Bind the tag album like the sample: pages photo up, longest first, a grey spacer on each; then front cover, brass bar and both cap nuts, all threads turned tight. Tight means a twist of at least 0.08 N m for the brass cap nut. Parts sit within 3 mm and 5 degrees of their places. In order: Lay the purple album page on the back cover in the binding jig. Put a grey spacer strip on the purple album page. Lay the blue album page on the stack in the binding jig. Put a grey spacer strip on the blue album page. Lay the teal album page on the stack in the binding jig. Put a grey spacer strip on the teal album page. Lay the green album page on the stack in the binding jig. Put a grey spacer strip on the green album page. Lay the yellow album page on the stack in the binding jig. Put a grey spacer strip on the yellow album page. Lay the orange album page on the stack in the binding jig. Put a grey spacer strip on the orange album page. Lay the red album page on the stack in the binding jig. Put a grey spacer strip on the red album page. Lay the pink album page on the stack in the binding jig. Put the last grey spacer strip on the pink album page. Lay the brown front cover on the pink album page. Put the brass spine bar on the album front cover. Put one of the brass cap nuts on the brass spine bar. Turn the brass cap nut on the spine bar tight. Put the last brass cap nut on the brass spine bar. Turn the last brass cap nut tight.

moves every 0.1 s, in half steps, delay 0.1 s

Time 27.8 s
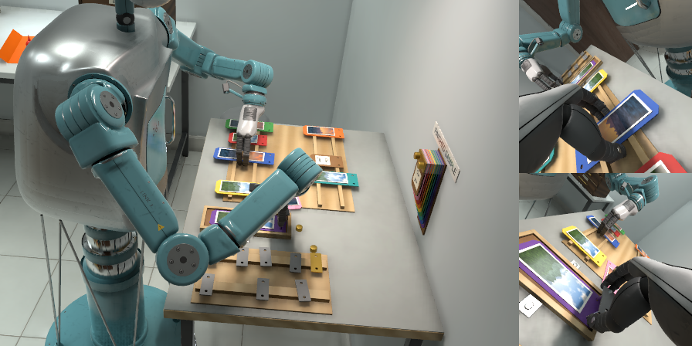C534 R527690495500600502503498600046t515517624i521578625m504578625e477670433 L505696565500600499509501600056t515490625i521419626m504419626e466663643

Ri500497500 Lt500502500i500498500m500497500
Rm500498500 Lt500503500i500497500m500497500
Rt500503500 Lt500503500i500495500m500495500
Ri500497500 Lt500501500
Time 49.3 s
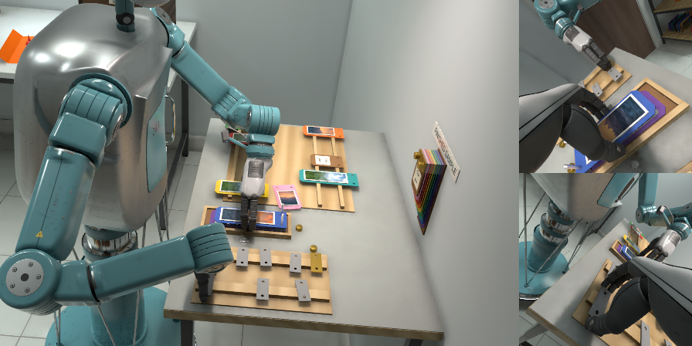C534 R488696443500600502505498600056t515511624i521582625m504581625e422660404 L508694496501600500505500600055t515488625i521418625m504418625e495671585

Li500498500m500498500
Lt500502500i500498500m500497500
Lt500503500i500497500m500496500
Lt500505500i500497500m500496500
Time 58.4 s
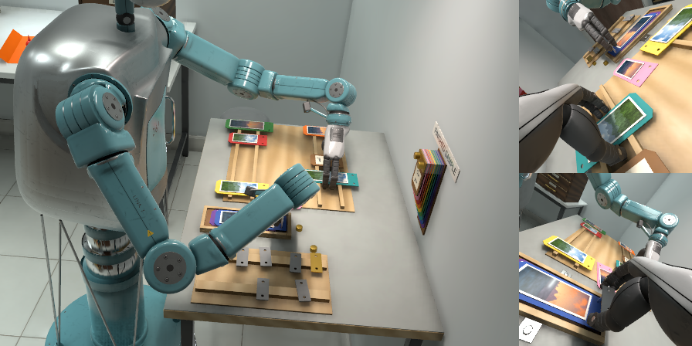C534 R526690495489598519523483596045t515517625i521577626m504576625e471673430 L560696545500600500505500600065t515493625i521413625m504414625e504657602

hold
Rm500501500
hold
hold
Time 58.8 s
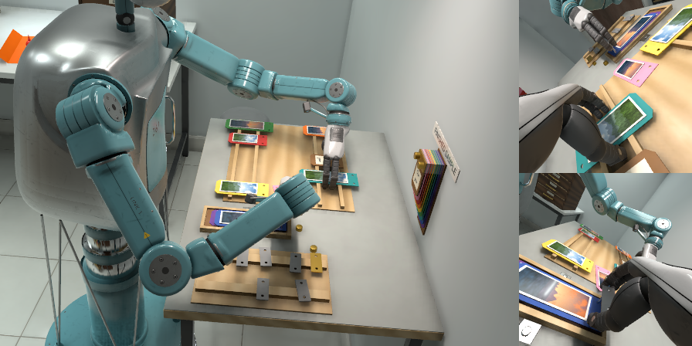C534 R526690495489596525523478595045t515517624i521578626m504576625e470674430 L560696545500600500505500600065t515493625i521413625m504414625e504657602

R500502500503500506500
R500502500505500515500
R502504501504500516500
R502508501503500511500
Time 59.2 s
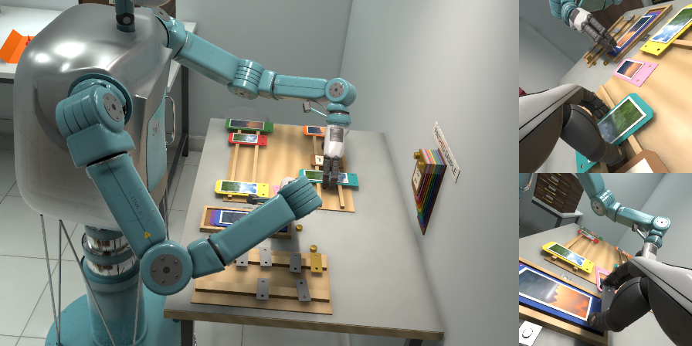C534 R526690495484595527525477594045t515517624i521578626m504577625e470674431 L560696545500600500505500600065t515493625i521413625m504414625e504657602

R500510500499500506500
R498510499496500502500
R500506500
hold
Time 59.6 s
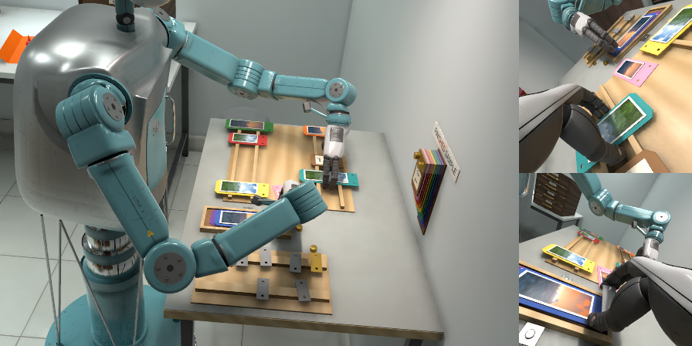C534 R526692496479594527526479594045t515517624i521577626m504577625e471674432 L560696545500600500505500600065t515493625i521413625m504414625e504657602

hold
Rt500499500i500500499
Rt499495500i500504500m500504500
Rt499491500i500508500m500508500
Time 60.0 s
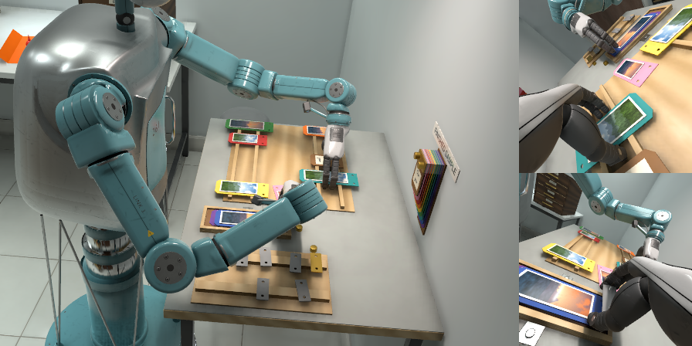C534 R526692496479594527526479594045t516518624i521577626m504577625e472674432 L560696545500600500505500600065t515493625i521413625m504414625e504657602

Rt499490500i500509500m500509500
Rt499489500
Rt499489500
Rt500495500
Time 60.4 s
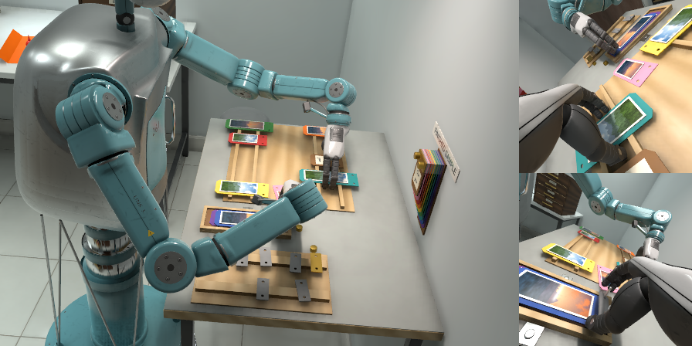C534 R526692496479594526526479594061t515510624i521586626m504586625e472674432 L560696545500600500505500600065t515493625i521413625m504414625e504657602

hold
R500500500494498494500
R500498500485490486500
R502494501481484482500
